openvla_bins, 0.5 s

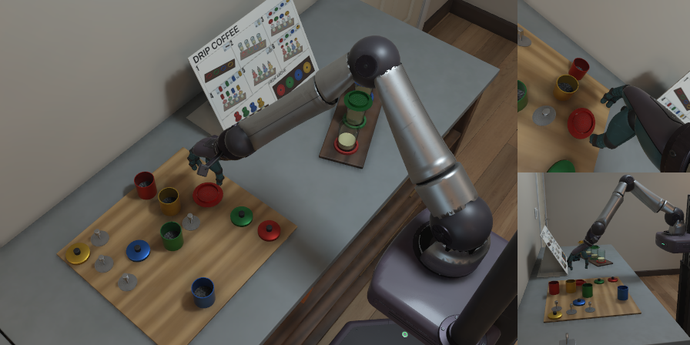R -132 0 1515, 0 60 80, -75 -53 40, 66, tips 15 6 124, 24 88 126, 6 87 126, -10 40 66, -21 39 59. Base. Camera 2180, 0 -60 -80

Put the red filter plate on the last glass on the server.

126 130 129 128 126 128 177 128 128 128 128 128 128 128 128 128 128 128 128 128 128 128 128 128 128
